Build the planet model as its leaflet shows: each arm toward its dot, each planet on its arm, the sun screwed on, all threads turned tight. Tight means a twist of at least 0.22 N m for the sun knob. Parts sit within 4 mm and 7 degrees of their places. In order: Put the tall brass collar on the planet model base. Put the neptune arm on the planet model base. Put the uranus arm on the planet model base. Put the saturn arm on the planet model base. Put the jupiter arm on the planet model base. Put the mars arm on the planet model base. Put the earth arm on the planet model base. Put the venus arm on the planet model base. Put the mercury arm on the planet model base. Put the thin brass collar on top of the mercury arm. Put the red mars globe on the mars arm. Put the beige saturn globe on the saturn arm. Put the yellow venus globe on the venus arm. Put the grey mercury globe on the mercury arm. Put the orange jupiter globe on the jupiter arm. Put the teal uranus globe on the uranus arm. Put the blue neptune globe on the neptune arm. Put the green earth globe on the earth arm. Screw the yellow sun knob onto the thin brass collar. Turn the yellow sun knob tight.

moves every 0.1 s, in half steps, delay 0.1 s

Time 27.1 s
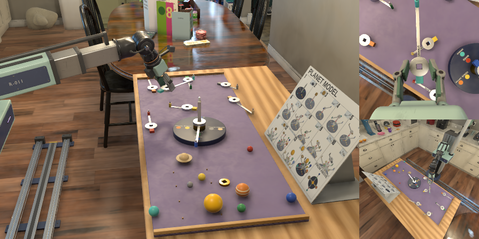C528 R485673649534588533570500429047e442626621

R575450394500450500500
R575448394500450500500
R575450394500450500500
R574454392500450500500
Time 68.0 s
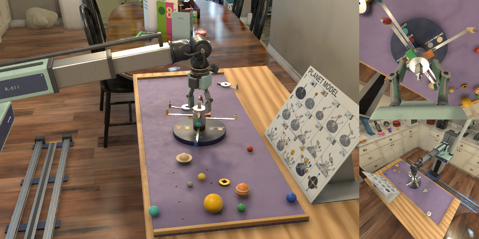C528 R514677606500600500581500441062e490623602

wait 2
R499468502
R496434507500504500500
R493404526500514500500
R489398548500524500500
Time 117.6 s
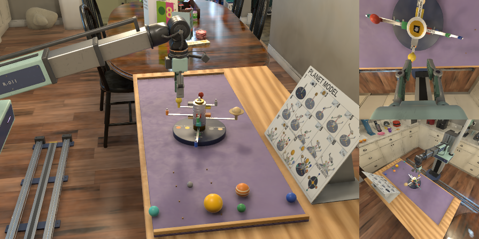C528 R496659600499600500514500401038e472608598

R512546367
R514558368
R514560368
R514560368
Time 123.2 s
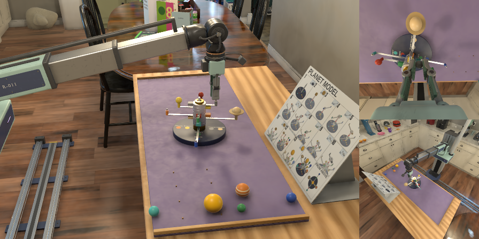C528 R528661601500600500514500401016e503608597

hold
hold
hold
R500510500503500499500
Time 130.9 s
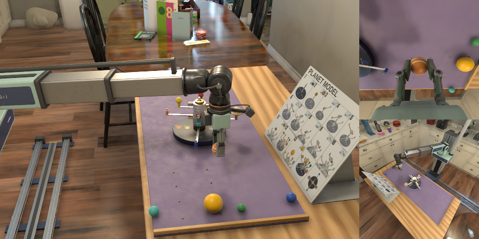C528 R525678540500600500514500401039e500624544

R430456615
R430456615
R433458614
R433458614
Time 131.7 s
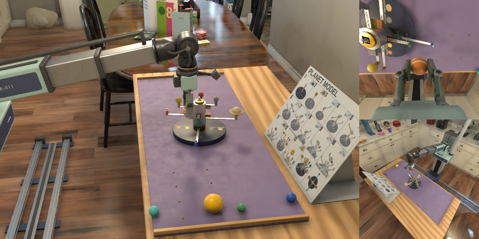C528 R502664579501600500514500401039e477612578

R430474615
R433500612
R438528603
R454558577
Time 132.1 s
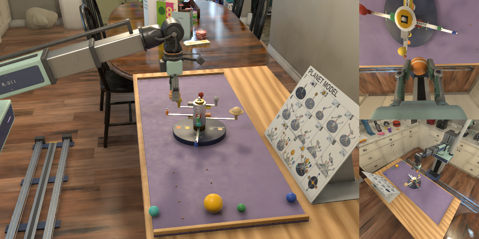C528 R490659599500600500514500401039e466608595

R471574548
R486560522
R495534509
R498510504
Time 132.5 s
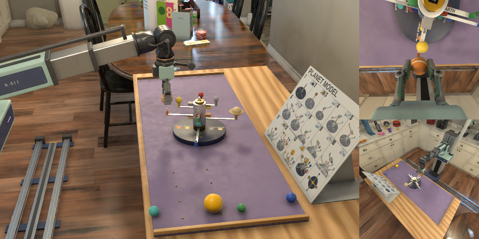C528 R484670609500600500514500401039e460617603

hold
hold
R500508500
R500518500499500502500
R500524500
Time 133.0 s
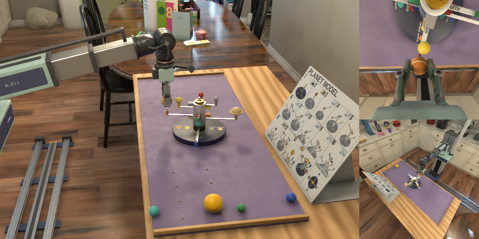C528 R484671609500600500514500401039e460618604

R500524500
R500520500
R500514500
R500508500
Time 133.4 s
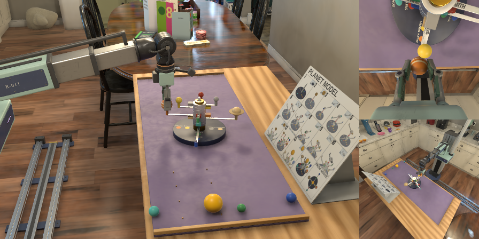C528 R484675609499600500514500401039e460622604

hold
hold
hold
R500500500500500500517
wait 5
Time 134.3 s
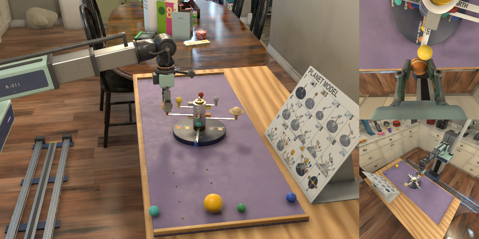C528 R484676609499600500514500401039e460623604

hold
hold
hold
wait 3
R500468500
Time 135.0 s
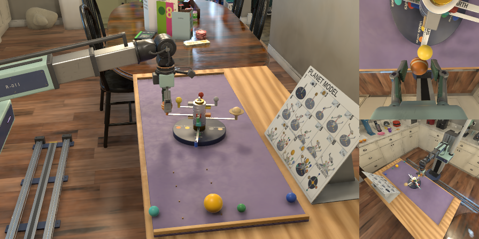C528 R484676609499600500514500401056e460623604

R500436496
R499414472
R497420445
R496452408
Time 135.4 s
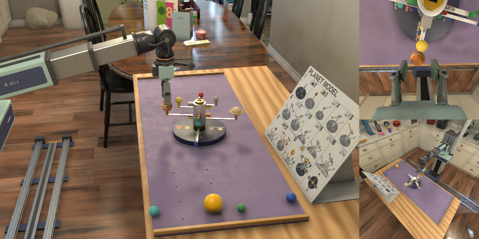C528 R484666607500600500514500401056e460616603

R493486382
R493516366
R493530361500500500488
R493534361
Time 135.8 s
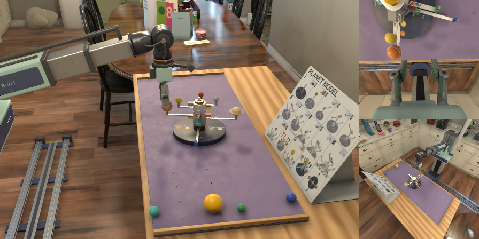C528 R483663588499600500514500401056e459611588

R493536361
R492536363
R493536364
R493536364
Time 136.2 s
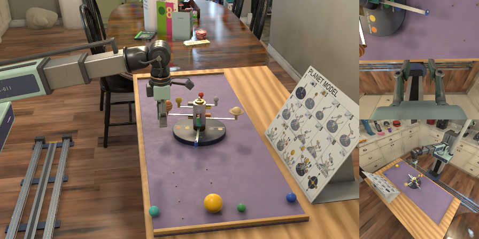C528 R481669565499600501514501401044e457616568

R494536362
R493536361
R493536361
R493536364
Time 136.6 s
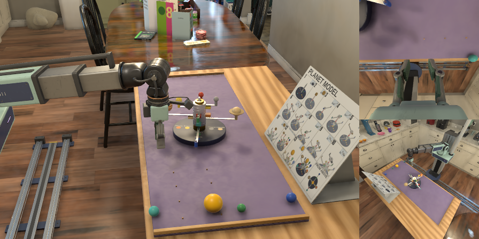C528 R480676542500600501514501401044e456622548

R493536364498500499500
R493536364
R493538361
R493536361
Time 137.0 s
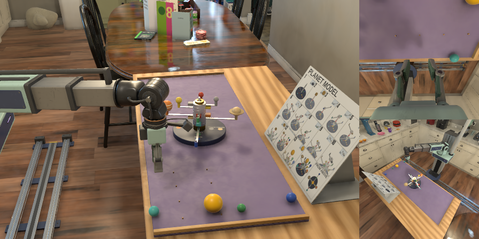C528 R479682519500600501514501401044e456627528

R493536364
R493532377
R493528395
R495518430
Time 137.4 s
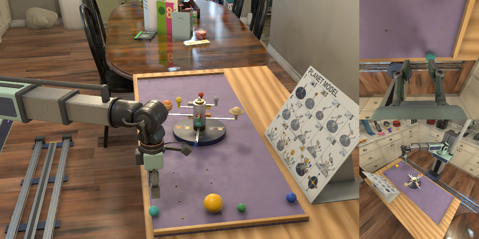C528 R478688496500600501514501401044e455632509

hold
hold
hold
hold
R500530500
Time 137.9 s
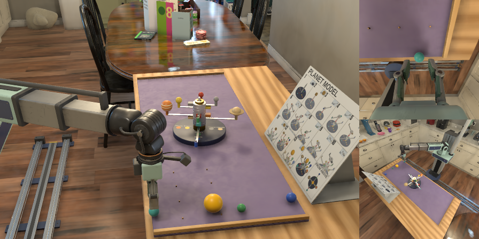C528 R477689490500600500514500401044e455634501

R500556500500500500492
R500566500
R500550500
R500528500
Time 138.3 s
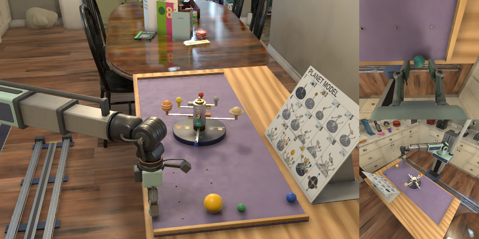C528 R477696490500600500514500401042e455640501

hold
hold
R500500500500500500494
hold
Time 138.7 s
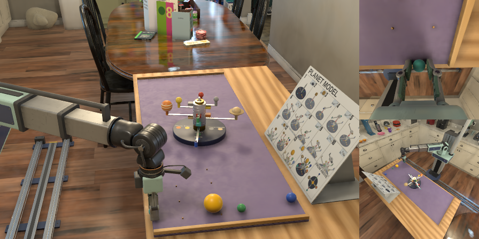C528 R477700490500600500514500401036e455643501

R500500500500500500470
hold
hold
hold
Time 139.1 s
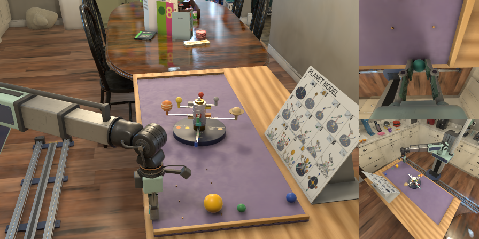C528 R477700490500600500514500401027e455643501

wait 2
R501470507
R504442518500498500500
R512426551500494500500
R521434585500490500500
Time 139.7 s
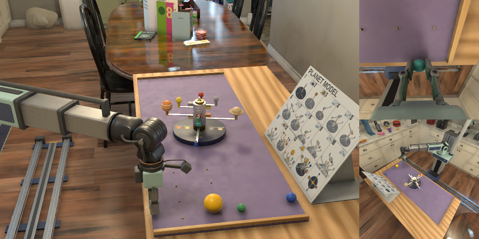C528 R478694491500600500515500401027e455640502

R530448612500486500500
R533456625500484500500
R533460627500482500500
R533462629502482501500
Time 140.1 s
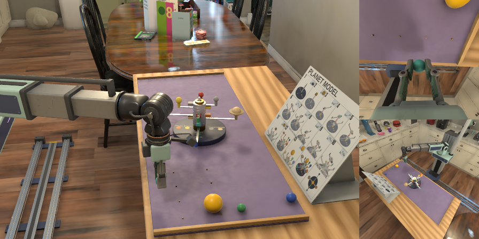C528 R483685510500600499523499403027e459631516

R533462629502482501500
R533462629503484499500
R534462630501484498500
R534462630500484500500
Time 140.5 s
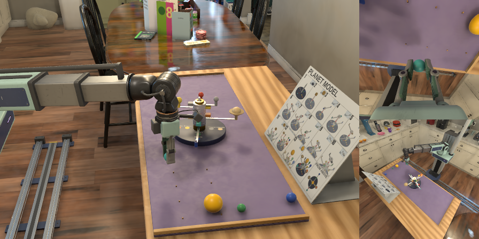C528 R488679531500600500532500405027e464626535

R534464630500482500500
R533462629502482501500
R533462629502482501500
R533462629502484501500
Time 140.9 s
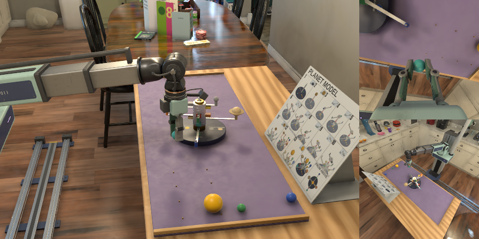C528 R494672553500600500542500409027e469620553

R534464630500484500500
R534462630501484498500
R533462629501484498500
R533462627503482499500
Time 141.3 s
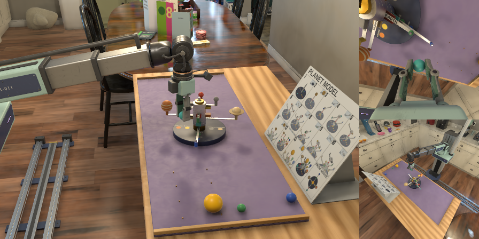C528 R500666575500600499550500413027e475614572

R533462627502482501500
R534462630500482500500
R533466632500484500500
R533474632500484500500
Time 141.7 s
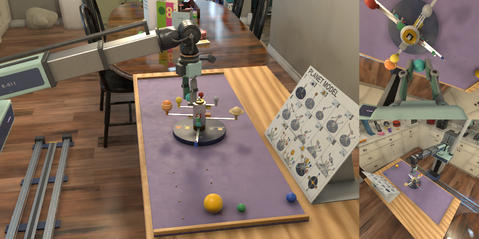C528 R506660597500600500559500419027e481609591

R534494630502484501500
R534512630502482501500
R534530630500482500500
R533540629501484498500
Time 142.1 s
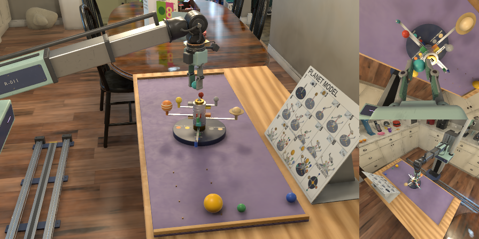C528 R512659618500600500566500425027e487606610

R532554622501484498500
R529566609501486498500
R521578583502488501500
R513580554
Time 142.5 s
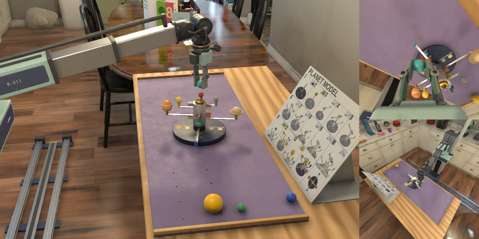C528 R517668638500600500573500432027e493613629

R505560525
R502532510
R501510503
hold
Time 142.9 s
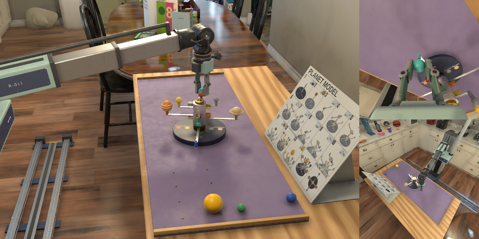C528 R518677643500600500574500433027e495623635

hold
R500510500499500497500
R499520502497500496500
R499526502497500496500
R501524503
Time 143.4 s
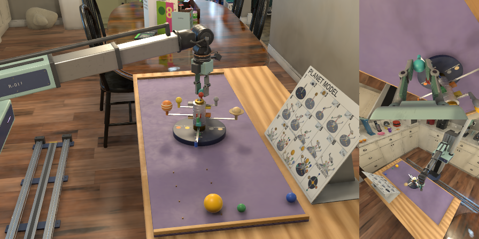C528 R518679643501600500574499433027e494624635

R500518500
R500514500
R500510500
hold
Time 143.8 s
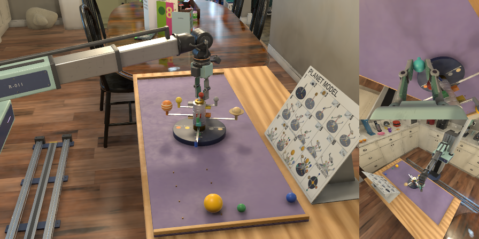C528 R518682644501600499574498433027e494627636

hold
hold
R500500500500500500517
hold
hold
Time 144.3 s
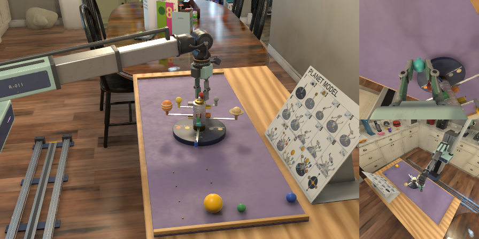C528 R518683644502600499574498433028e494628636

hold
hold
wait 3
R500468500
R502434496
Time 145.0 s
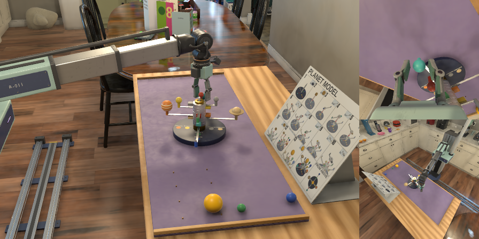C528 R518683644501600499574498433044e494628636

R510406476501504498500
R521400450501506498500
R535414419501512498500
R545432395503514499500
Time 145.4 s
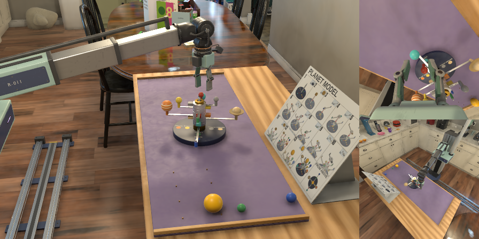C528 R520668639502600499573498431044e495617633

R550448382503516499500
R552456376504518497500
R552466374504518497500
R552478372502518496500
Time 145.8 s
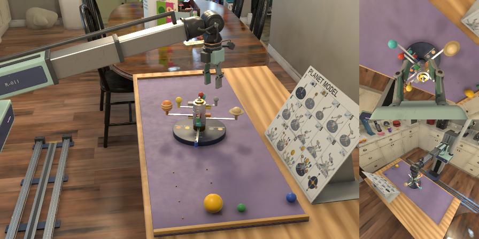C528 R528659619503600501566499425044e502607616

R555492371501518498500
R556504369501518498500
R555518371502518496500
R554530373502518496500
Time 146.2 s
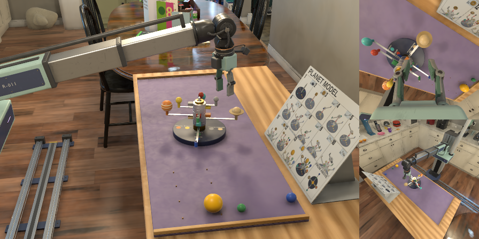C528 R537657598505600502558499418044e509605596

R552538374502518496500
R553542374502518496500
R553544374502518496500
R553544374502518496500
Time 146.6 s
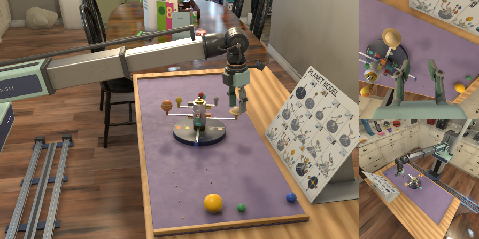C528 R546664576507600503549499413044e517610577

R552544376502518496500
R553544374502518496500
R552542376502518496500
R551544375501518498500
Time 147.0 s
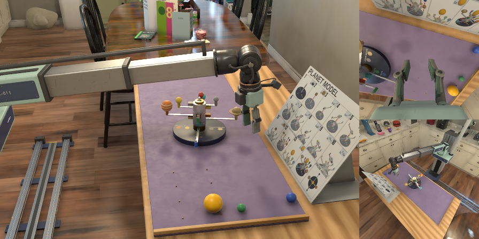C528 R555671555509600503539500408044e524617558

R552544374501518498500
R552542374499518497500
R553544374500518496500
R553544374500518496500
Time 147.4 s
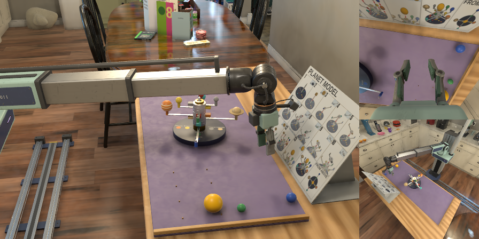C528 R564678534510599503529500404044e532623539

R553544374502518496500
R551542378502518496500
R547540387499516497500
R540534404499514497500
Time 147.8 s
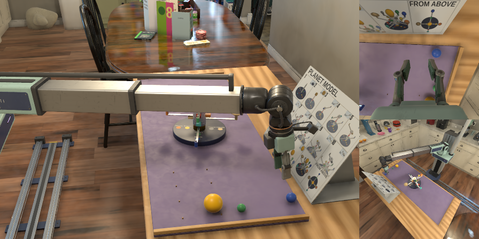C528 R572686513513599503519501402044e540630520

R526522437
R512510468
hold
hold
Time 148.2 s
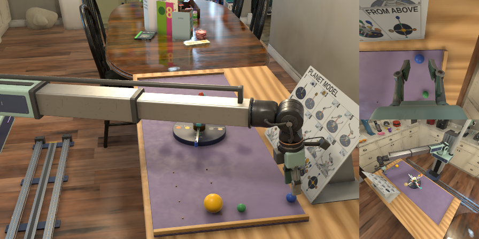C528 R576689503513599502514500401044e545634508

hold
R502530501
R502556501500500500492
R503566499
R502552501
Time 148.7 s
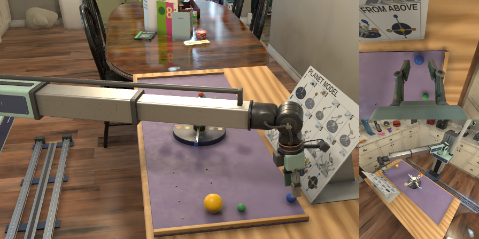C528 R577693503514599502514500401044e545637508

R500528500
hold
hold
R500500500500500500494
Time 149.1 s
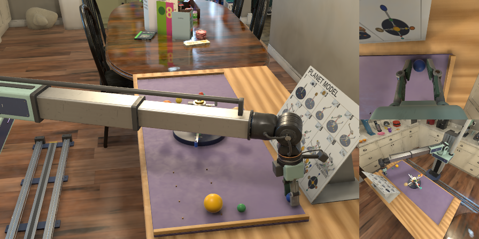C528 R577700503514599502514500401036e545643508

hold
R500500500500500500470
hold
hold
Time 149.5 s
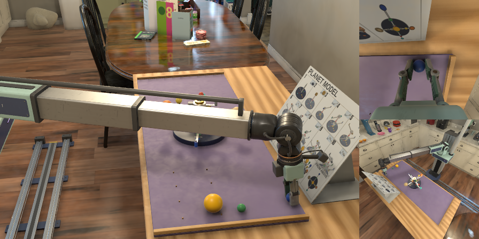C528 R577700503514599502514500401028e545643508

hold
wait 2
R495470504
R485442512
R458430539
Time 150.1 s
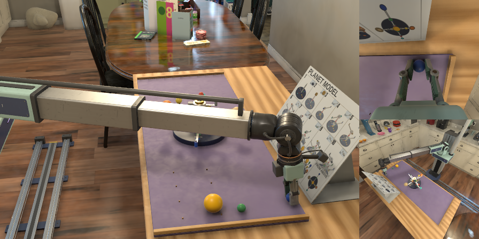C528 R577699503514599502514500401027e545643508

R431442564
R410462584
R400474590
R397478595
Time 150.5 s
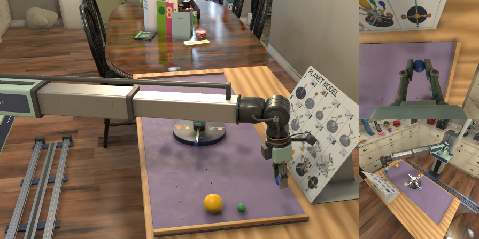C528 R567689512514599502514500401027e535634517

R397478595
R398478594
R398478594
R396480593
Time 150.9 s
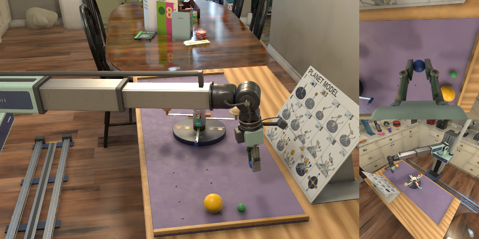C528 R550685528514599502514500401027e518630532

R397480595
R397480595
R397478595
R398480594
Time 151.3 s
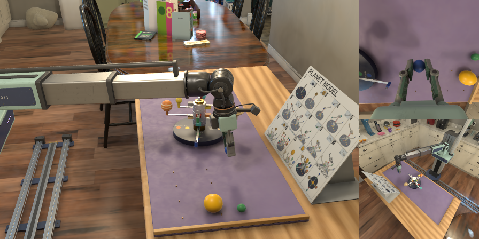C528 R533682544514599502514500401027e500628546

R399486592
R407496585
R420504573
R448506548
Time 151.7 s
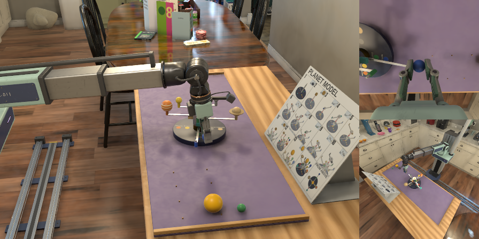C528 R516679559514599502514500401027e483625560

hold
R493502505
hold
hold
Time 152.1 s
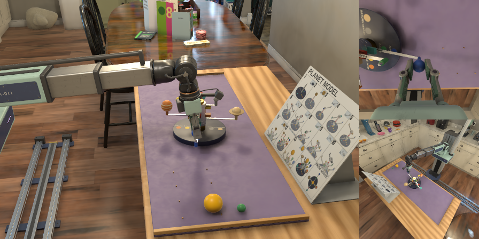C528 R509680565514599502514500401027e477626565

R500500500
R500506500
R500514500498502499500
R500522500
R500524500
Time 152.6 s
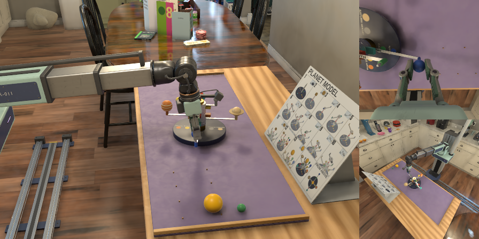C528 R509681565514599501514500401027e477627565

R500522500498500499500
R500518500
R500512500
hold
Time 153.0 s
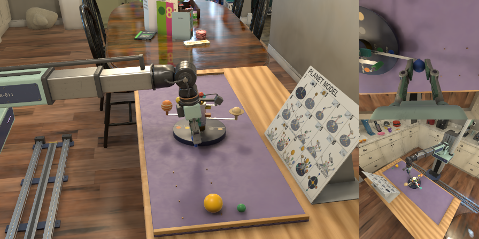C528 R509685565514599501514499401027e476630566

hold
hold
R500500500500500500517
hold
hold
